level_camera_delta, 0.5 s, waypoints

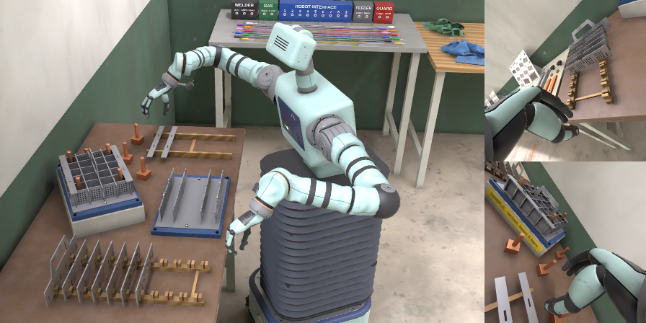R -308 937 1865, -11 99 -5, -88 -12 -46, 52, tips 13 7 105, 18 72 105, 3 72 105. L -10 990 1183, -8 100 -4, 83 9 56, 14, tips 12 -26 105, 17 -52 106, 4 -53 106. Base. Camera 1105, 0 52 85, 100 0 0

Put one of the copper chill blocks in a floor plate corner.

R473527347507438492499t500500500i500500500m500500500 L500500499500500500499t500500500m500500500 B500500500
